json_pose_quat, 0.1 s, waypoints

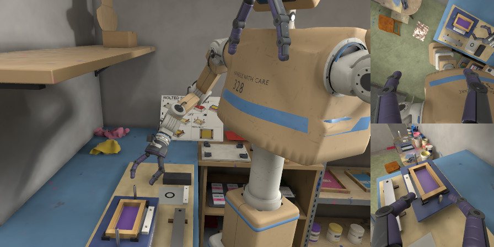R 351 -208 163, 62 47 -63, 58 -81 -3, 69, tips 0 -43 146, 0 42 146. L 219 177 624, 0 0 -100, 0 -100 0, 126, tips 0 75 146, 0 -74 147. Base. Camera 531 573 644, -38 -87 -33, -92 39 2
{"right": {"position": [0.351, -0.208, 0.163], "rotation": [0.145, -0.861, -0.271, -0.405], "gripper": 0.069, "thumb": [0.000, -0.043, 0.146], "index": [0.000, 0.042, 0.146]}, "left": {"position": [0.219, 0.177, 0.624], "rotation": [0.001, 1.000, 0.000, 0.000], "gripper": 0.126, "thumb": [0.000, 0.075, 0.146], "index": [0.000, -0.074, 0.147]}, "base": [0.000, 0.000, 0.000]}

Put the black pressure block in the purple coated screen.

{"right": {"position": [0.304, -0.238, 0.154], "rotation": [0.095, -0.888, -0.164, -0.419]}, "left": {"position": [0.220, 0.177, 0.624], "rotation": [0.000, 1.000, 0.000, 0.000]}, "base": [0.000, 0.000, 0.001]}
